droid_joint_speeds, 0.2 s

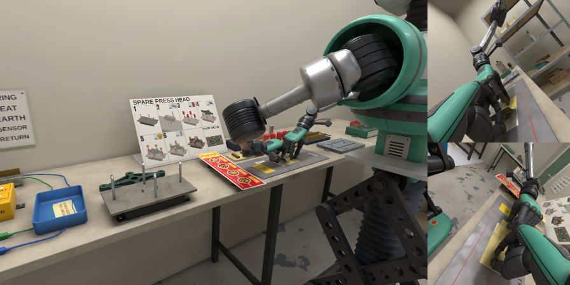R joints 81 49 -111 97 117 -36 -65, 413 -106 20, 1 3 -100, 0 100 3, 0, tips 16 36 124, 16 58 125, 6 43 74, -10 40 66, -22 39 60. L joints 55 38 -92 82 -12 36 60, 416 -30 27, 4 -64 -77, -3 77 -64, 0, tips 18 -38 107, 19 -50 108, 7 -45 62, -10 -43 56, -22 -42 51. Torso joints 325. Base. Camera -264 807 424, 78 -54 -31, -56 -83 3

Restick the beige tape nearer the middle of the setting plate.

[-0.04, -0.02, 0.00, -0.03, 0.00, 0.02, -0.02, 1.00, -0.002, -0.006, 0.004, 0.000, 0.000, 0.000, 0.000, 0.000, 0.000, 0.000, 0.000, 0.000, 0.000, 0.000, 0.000, 0.00, 0.00, 0.00, 0.00, 0.00, 0.00, 0.00, 1.00, 0.000, 0.000, 0.000, 0.000, 0.000, 0.000, 0.000, 0.000, 0.000, 0.000, 0.000, 0.000, 0.000, 0.000, 0.000, 0.000, 0.000, 0.000, 0.00]
